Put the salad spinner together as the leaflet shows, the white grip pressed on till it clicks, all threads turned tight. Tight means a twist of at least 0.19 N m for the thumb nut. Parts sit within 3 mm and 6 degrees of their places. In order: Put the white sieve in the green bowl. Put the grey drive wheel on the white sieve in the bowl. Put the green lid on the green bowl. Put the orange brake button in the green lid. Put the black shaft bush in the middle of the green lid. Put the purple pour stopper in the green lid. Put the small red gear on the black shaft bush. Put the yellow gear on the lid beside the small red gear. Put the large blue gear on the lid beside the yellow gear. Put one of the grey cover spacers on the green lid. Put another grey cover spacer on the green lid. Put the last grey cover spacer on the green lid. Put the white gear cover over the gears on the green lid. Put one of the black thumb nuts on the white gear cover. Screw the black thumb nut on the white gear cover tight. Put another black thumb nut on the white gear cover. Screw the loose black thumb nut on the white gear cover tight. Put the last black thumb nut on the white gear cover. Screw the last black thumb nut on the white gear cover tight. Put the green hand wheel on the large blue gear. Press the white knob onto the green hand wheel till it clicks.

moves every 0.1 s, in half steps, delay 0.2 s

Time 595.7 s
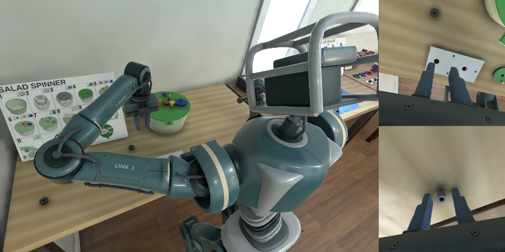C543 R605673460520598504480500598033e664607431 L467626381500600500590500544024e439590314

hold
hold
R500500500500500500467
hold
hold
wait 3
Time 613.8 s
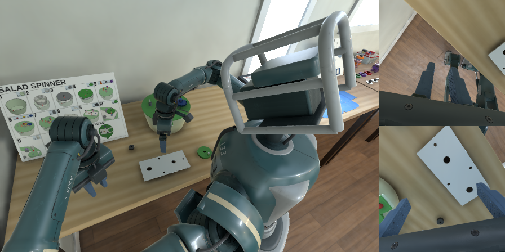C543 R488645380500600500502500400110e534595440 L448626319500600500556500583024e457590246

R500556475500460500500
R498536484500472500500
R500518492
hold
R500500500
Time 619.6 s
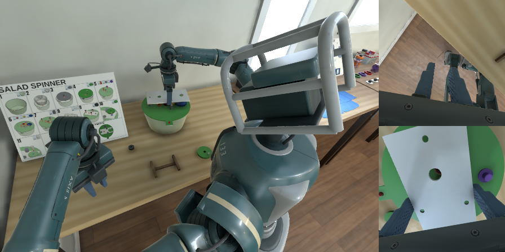C543 R484634442500600500479500598095e558588453 L448626319500600500556500583024e457590246

hold
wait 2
R500508500498500500500
R500518500496500501500
R500524500
R500520500
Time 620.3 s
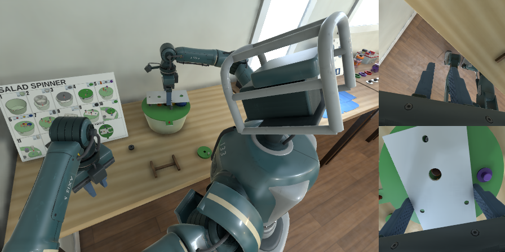C543 R484635442500600499481501598095e558588453 L448626319500600500556500583024e457590246

R500512500
hold
hold
hold
R499504502
R499510502
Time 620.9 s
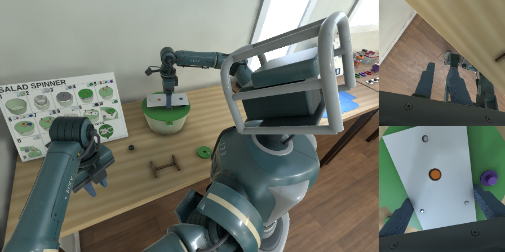C543 R484639442500600498481502598095e559591454 L448626319500600500556500583024e457590246

R498510500
R500506498
R501502498
hold
R502502501
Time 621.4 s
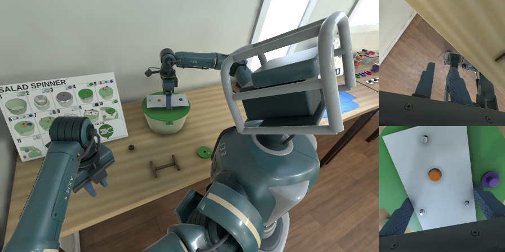C543 R484640442500600498481502598095e559591454 L448626319500600500556500583024e457590246

hold
R499500502
R498502500
hold
R500504500
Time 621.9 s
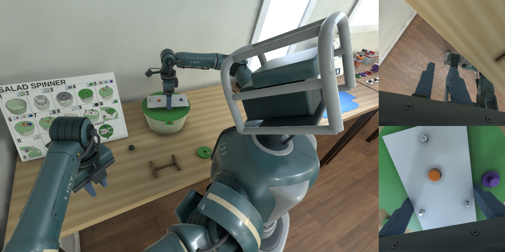C543 R484641442500600498481502598095e559591454 L448626319500600500556500583024e457590246

hold
hold
hold
R500500500500502500510
hold
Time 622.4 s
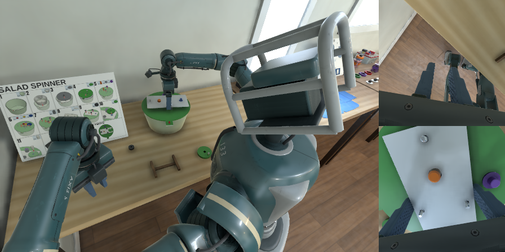C543 R484642442500600498481502598095e559592454 L448626319500600500556500583024e457590246

R500500500500500500500
hold
R500490498
R500472498
R497454495500496500500
R488444486500490500500
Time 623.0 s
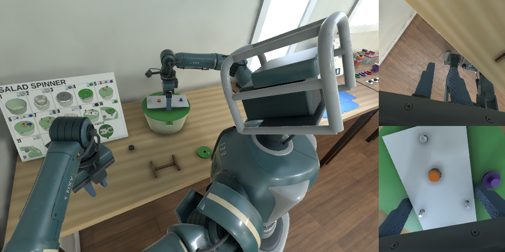C543 R484641442500600498481502598105e559592454 L448626319500600500556500583024e457590246

R472450464500476500500
R451472436502454500500e447478470
R436492417502440500460
R428504411502434501460
R431516412500432502460
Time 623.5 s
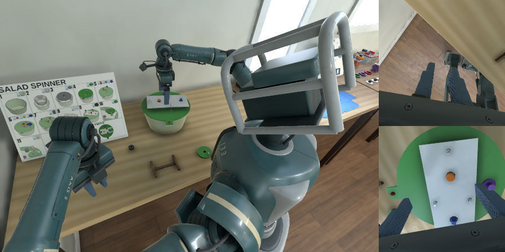C543 R478630435500600499464501593105e552586450 L448626319500600500556500583024e457590246

R434530416500432500460
R439546420500432500460
R440560424500432500466
R445568429500432500500
R449568434500432500500
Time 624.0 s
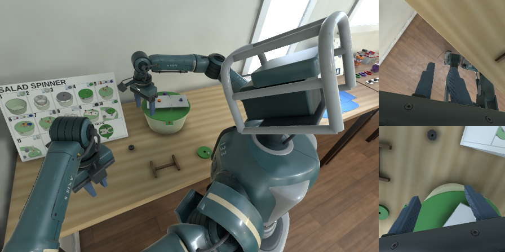C543 R461635412500600500417500556068e532589437 L448626319500600500556500583024e457590246

R457570445500442502500
R467572459500462502500
R479568474500480500500
R491558488
R497538495
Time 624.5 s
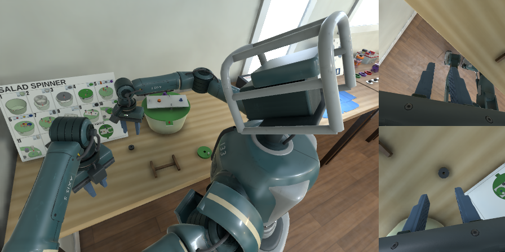C543 R449653396500600500400500506043e520599424 L448626319500600500556500583024e457590246

R500516498
hold
hold
R500502500500492502500
R500506500500484500500
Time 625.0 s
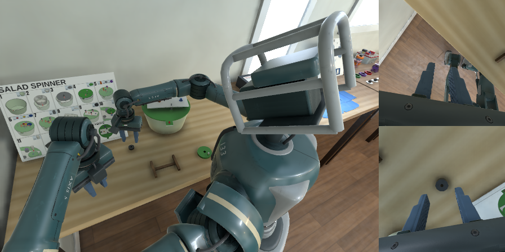C543 R448662394500600500400500503043e518603422 L448626319500600500556500583024e457590246

R500510498500474500500
R500514498500464500500
R499516496500456500500
R499520496500454500500
R499530496500468500500
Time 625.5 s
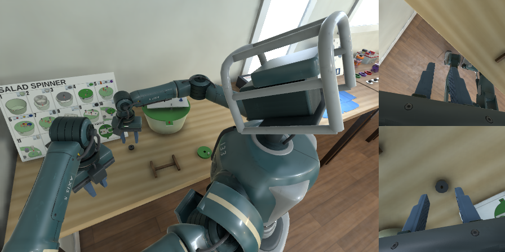C543 R448664394500600500401500485043e518604422 L448626319500600500556500583024e457590246

R501538498500484500500
R500536500
R500528500
R500516500
hold
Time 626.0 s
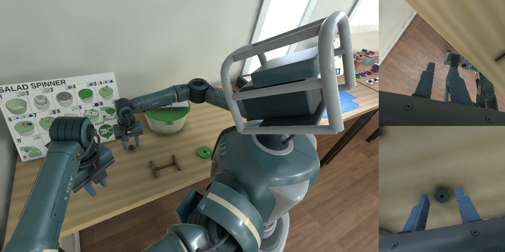C543 R448672393500600500408500462043e518608422 L448626319500600500556500583024e457590246

hold
hold
R500500500500500500460
R500500500500500500460
R500500500500500500460
hold
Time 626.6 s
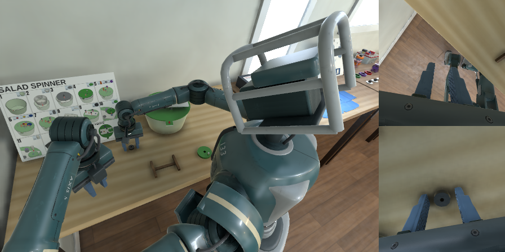C543 R448674393500600500407500462041e518609421 L448626319500600500556500583024e457590246

hold
hold
R500490500
R500472500
R505450503500498500500
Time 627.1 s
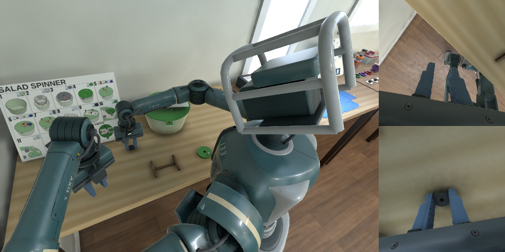C543 R448674393500600500407500462024e518609421 L448626319500600500556500583024e457590246

R514432505500494500500
R534422512500480500500
R559420522500460498500
R578420530500446498500
R585422536500440498500
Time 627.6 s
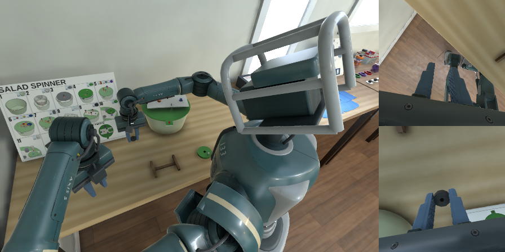C543 R451660395499600500410499456024e520602426 L448626319500600500556500583024e457590246

R587426544500438498500
R583434553500436498500
R577444569500434498500e580476554
R571454585500436498500
R565468597500440498500
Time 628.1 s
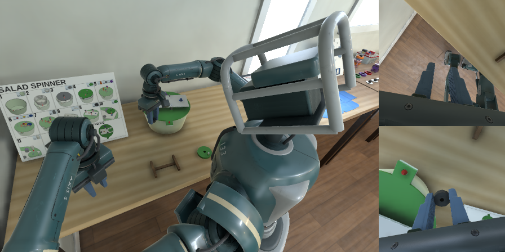C543 R472640405499600500444499417024e538593443 L448626319500600500556500583024e457590246

R556480599500446498500
R543490588501454498500
R529494565501466498500
R515496537502480500500
R506498517500490500500
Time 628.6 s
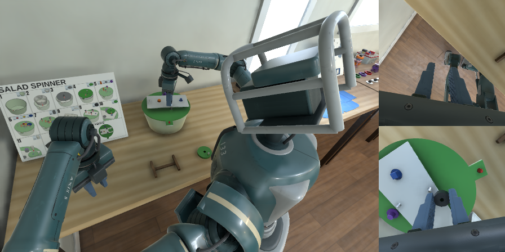C543 R488633431500600500495500400024e557592454 L448626319500600500556500583024e457590246

hold
hold
hold
R500510500
R500520500
hold
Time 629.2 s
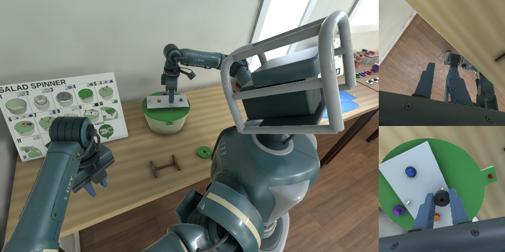C543 R489632434500600500502500400024e560593455 L448626319500600500556500583024e457590246

R500506500
hold
hold
R500506500
R500512500
R500514500
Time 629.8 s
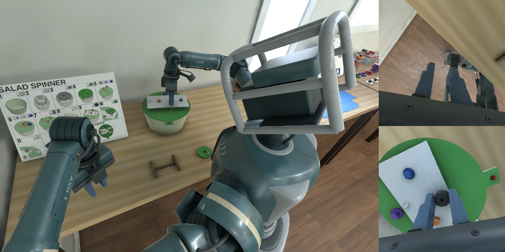C543 R489635434500600500502500400024e561594455 L448626319500600500556500583024e457590246

R500512500
hold
hold
R500502500
hold
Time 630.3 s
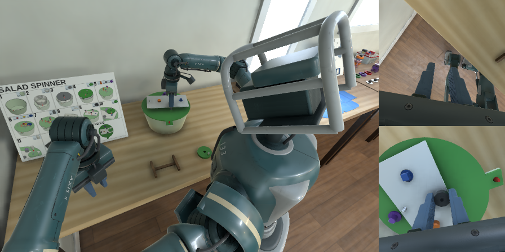C543 R489637434500600500502500400024e561595456 L448626319500600500556500583024e457590246

R500502500500508500500
R500502500500548500500
R500502500500592500500e504488499
R500502500500616500500
R500502500500622500500
R500502500500622500500
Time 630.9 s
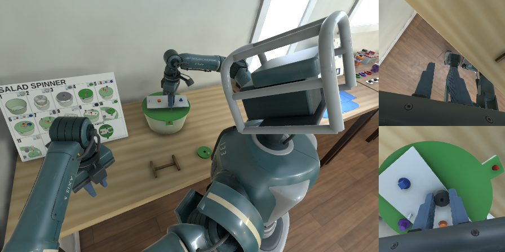C543 R489637434500600499470499405024e561595455 L448626319500600500556500583024e457590246

R500502500500622500500
R500502500502624500500
R500502500502622500500e504488499
R500502500500622500500
R500502500500622500500
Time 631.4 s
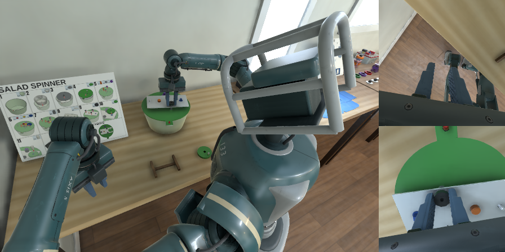C543 R489638434500600499401500484024e561593455 L448626319500600500556500583024e457590246

R500502500502622500500
R500502500502620500500e499484496
R500502500500622500500
R500502500500622500500
R500502500500624500500
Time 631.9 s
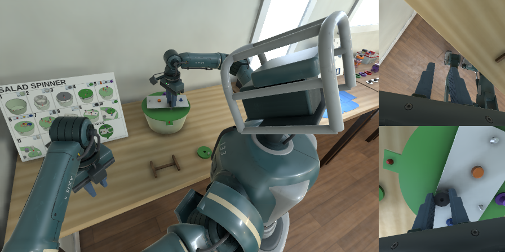C543 R489638434500600500440500580024e562590455 L448626319500600500556500583024e457590246

R500502500500622498500
R500502500500622498500e499486496
R500502498502622500500
R500502498502622500500
R500502500500620498500
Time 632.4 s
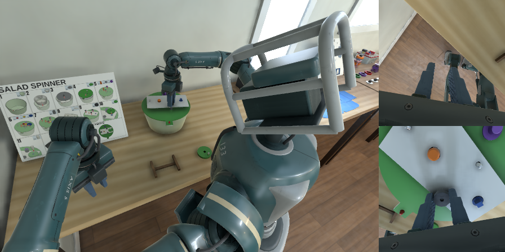C543 R489638434500600499543501590024e562588454 L448626319500600500556500583024e457590246

R500502500500622498500
R500502500502622500500e501484496
R500502500502622500500
R500502500500622498500
R500502500500622498500
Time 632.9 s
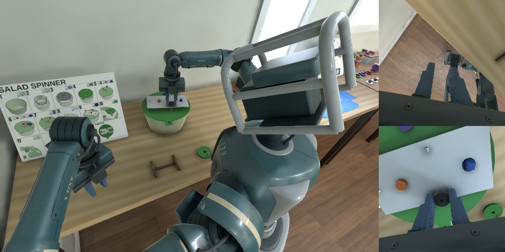C543 R489638434500600499599500513024e562585454 L448626319500600500556500583024e457590246

R500502500500614498500e500482494
R500502500500572498500
R500502500500528498500
hold
hold
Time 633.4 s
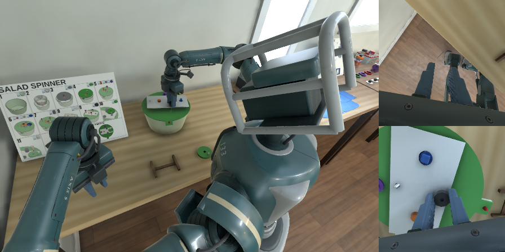C543 R489638434500600499559500419024e563581452 L448626319500600500556500583024e457590246

R500502500500500498510
R500502500500500498507
hold
R500500500500500500500
R500500500500492500500
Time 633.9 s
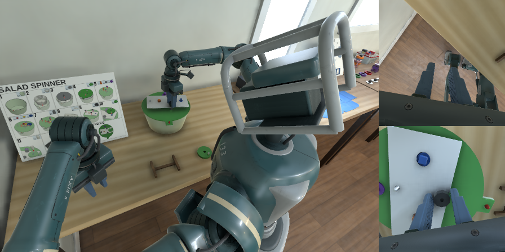C543 R489638434500600499557499418032e563581452 L448626319500600500556500583024e457590246

R500500500500450500500
R500498500500406500500
R500498502500382500500
R500500500498378500500
R500500500498378500500
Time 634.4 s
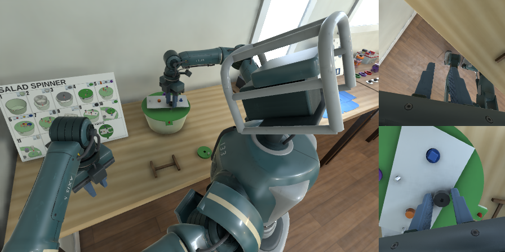C543 R489638434501600500581499441031e562582453 L448626319500600500556500583024e457590246

R500500500500376500500
R500500500500376500500e500506502
R500500500500376500500
R498498500498378500500
R500500500498378500500
